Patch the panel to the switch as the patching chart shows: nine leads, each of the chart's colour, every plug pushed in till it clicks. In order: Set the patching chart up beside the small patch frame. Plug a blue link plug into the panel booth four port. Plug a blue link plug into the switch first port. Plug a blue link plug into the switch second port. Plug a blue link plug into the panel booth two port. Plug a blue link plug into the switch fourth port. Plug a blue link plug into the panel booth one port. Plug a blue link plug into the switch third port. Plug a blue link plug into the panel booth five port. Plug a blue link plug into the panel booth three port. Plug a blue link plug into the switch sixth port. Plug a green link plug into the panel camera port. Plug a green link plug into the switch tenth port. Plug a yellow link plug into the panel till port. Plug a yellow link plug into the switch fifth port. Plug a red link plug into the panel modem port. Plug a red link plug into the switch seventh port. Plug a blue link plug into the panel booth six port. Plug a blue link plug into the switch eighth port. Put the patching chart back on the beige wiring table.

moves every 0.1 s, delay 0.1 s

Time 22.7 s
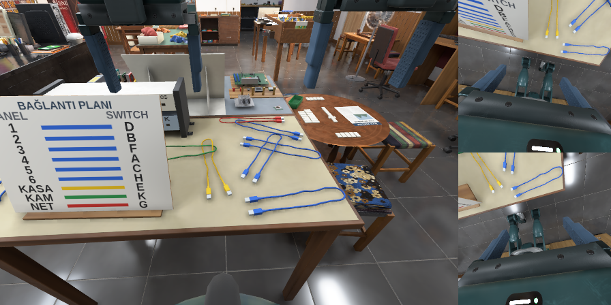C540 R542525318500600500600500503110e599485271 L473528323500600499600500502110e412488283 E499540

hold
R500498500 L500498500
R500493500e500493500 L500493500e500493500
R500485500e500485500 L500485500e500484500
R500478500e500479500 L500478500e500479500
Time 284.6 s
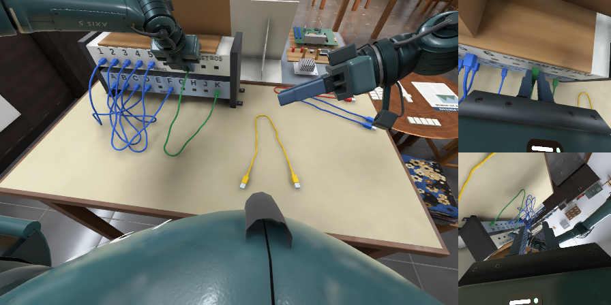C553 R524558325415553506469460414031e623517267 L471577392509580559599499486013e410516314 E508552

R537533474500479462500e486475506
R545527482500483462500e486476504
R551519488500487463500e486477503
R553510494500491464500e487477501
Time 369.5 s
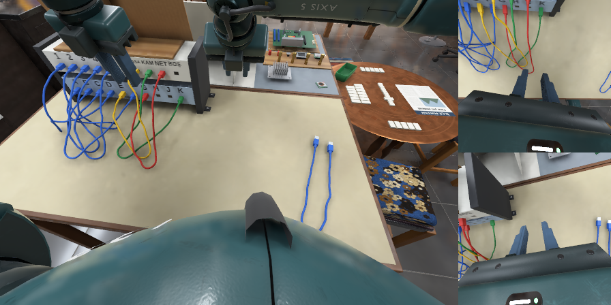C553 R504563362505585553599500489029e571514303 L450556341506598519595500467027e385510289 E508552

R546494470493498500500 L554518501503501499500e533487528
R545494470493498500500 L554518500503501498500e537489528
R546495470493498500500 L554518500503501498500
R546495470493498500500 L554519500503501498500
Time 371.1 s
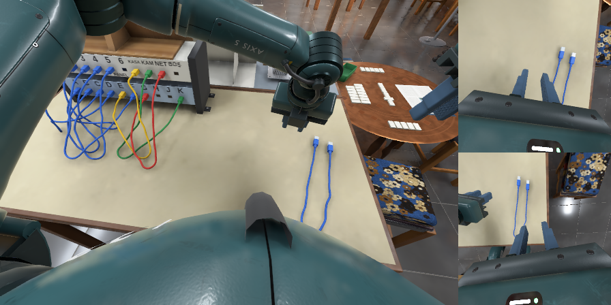C553 R581553311499598521600500502029e631522250 L543588340513593534593500464027e462511318 E508552

R514499491 L551519502504501499500
R506499496 L541523505503500499500
R502500499499500499500 L528525508502500499500
L513521509e513526497
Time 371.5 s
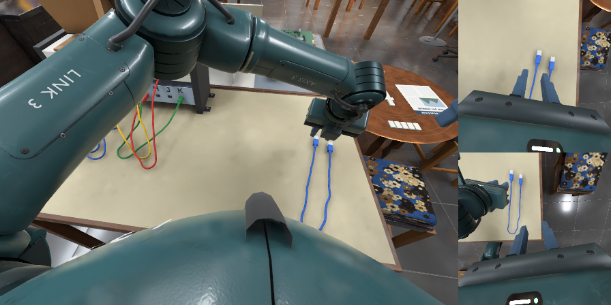C553 R587552308499598518600500502029e633524244 L562597341514592537593500463027e482522313 E508552

L505514507e503521501
L500507505
hold
hold
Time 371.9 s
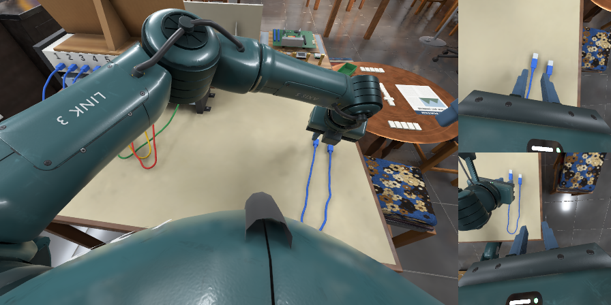C553 R587552308500598517600500502029e633524244 L565602343515591538593500463027e486530312 E508552

hold
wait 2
L500504502504500499500
L501508505508500497500e498506502
L502513508511499496500e498513502
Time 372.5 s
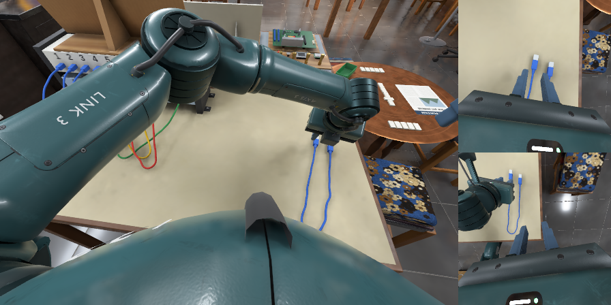C553 R587552308500598517600500502029e633524244 L565603344516590541593501463027e485530312 E508552

L502515509512499495500e499516502
R500500500e500500500 L503517508509500496500e499520501
Re500498499 L503518508506500498500e499524500
L502515507e499522499
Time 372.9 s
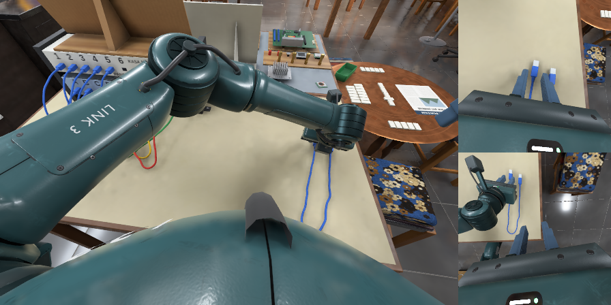C553 R587552308500598517600500502029e633524244 L566610348521582554593500464027e485537313 E508552

L502511504e500514498
L501505503e499508499
Le500501499
hold
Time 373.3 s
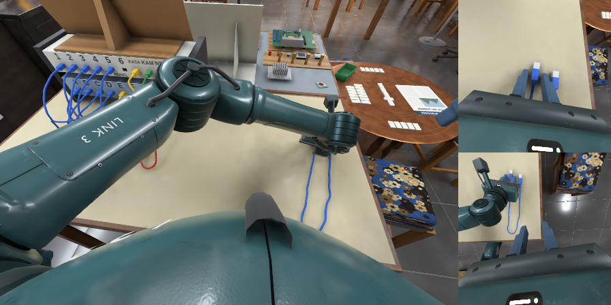C553 R587552308500598518600500502029e633524244 L566613349521581555593500464027e485543312 E508552

L500502500500499500473
hold
L499502500500500500500
hold
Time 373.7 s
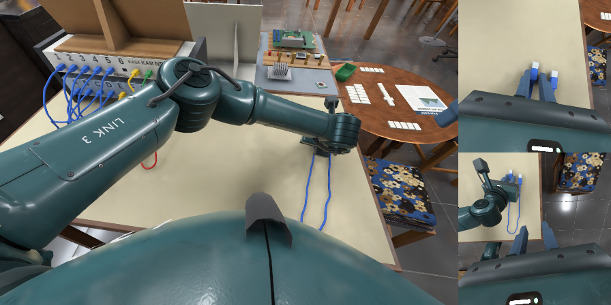C553 R587553308500598517600500502029e633524244 L567614349521581555593500464014e485544312 E508552

hold
hold
L499502501
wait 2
R496510507502504500500 L498490500
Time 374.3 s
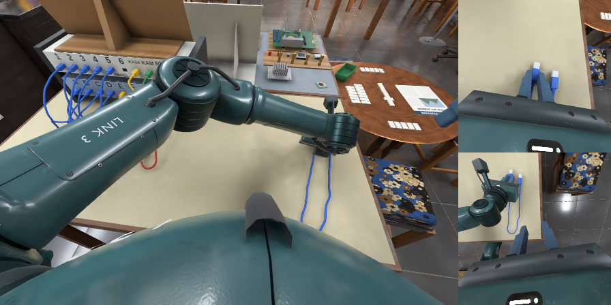C553 R587553308500598517600500502029e633524244 L567614349521581555593500464013e485543312 E508552

R492521515503509500500 L494478499
R488532523505514500500 L481472499
R485539528507518499500 L465474500499499500500
R484542529507519498500 L455481502499498500500
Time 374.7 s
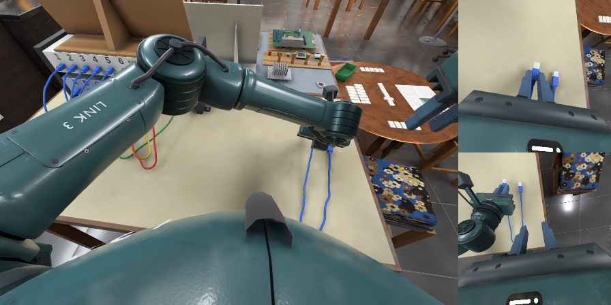C553 R583562315503597522599500487029e632525248 L561605349521580555593500464013e480538315 E508552

R483542529507519498500 L451487502
R484542529507519498500 L449492502500498500500
R484542529507519498500 L447496503
R484542529507519497500e480509539 L446498503499498501500
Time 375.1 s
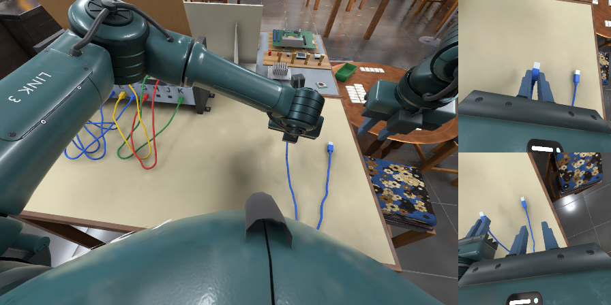C553 R576580327513595529592500460029e628528261 L541600349520580556594499467013e462529322 E508552

R486541528507517496500e477510538 L448499502
R492538523505512497500 L455499501500498501500
R498534518503508499500 L463499502
R502524511 L475499501
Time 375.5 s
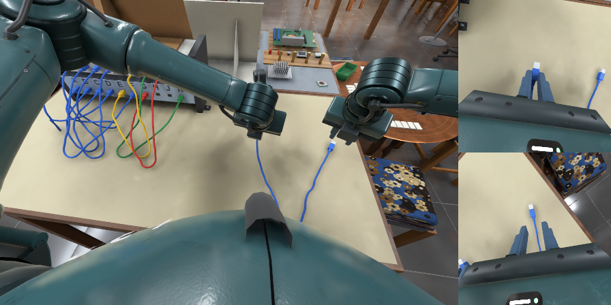C553 R571596337523592532581500442029e620531276 L521598350519581556595500469013e443525323 E508552

R503514506 L485500501
R502506502
L498500500
R500501500
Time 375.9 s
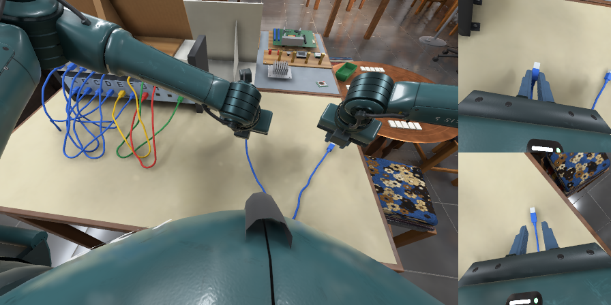C553 R572601340524592532580500440029e618535278 L515598351518581556595500469013e436524323 E508552

hold
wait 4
R499499500
hold
hold
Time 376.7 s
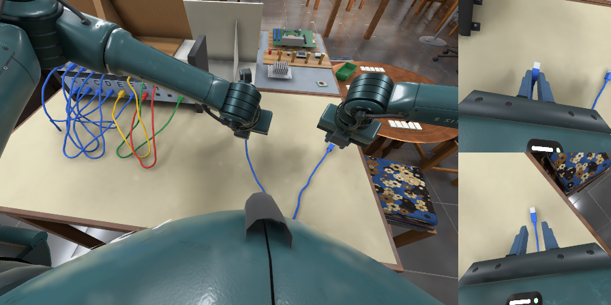C553 R572602340524592532580500440029e618535278 L515598351518581556595500469013e436524323 E508552

hold
R500503502503501497500
R501506503507502494497
R503509504510502491500
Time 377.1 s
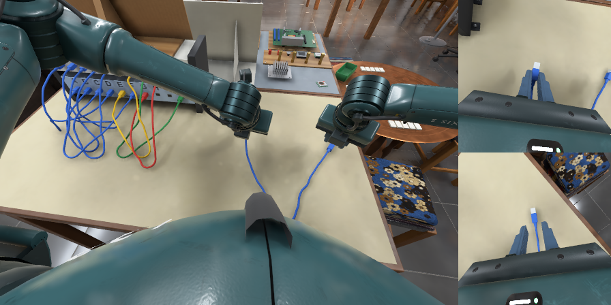C553 R572602340527590535580500440029e618535279 L515598351518581556595500469013e436524323 E508552

R504510505512503490500
R504510505513503489500
R504509505513502490500
R504513506510501493500
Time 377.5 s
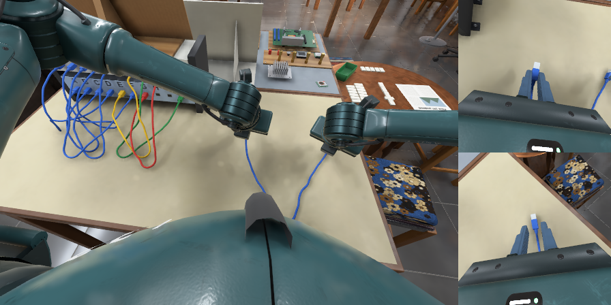C553 R573606342541578548577499436026e615538282 L515598351518581556595500469013e436524323 E508552

R505516506506501496500
R504515505502501498500
R503511503
R502506502
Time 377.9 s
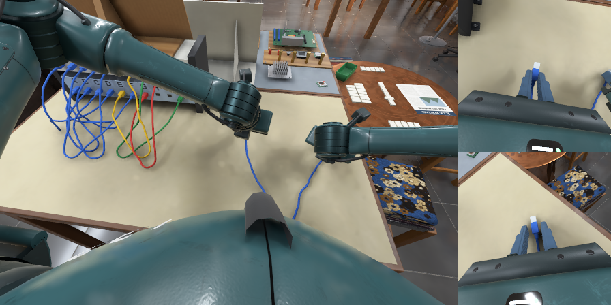C553 R575612345545572553576500435026e612542284 L515598351518581556595500469013e436524323 E508552

hold
hold
R501503500500500500474 L500501501
hold
hold
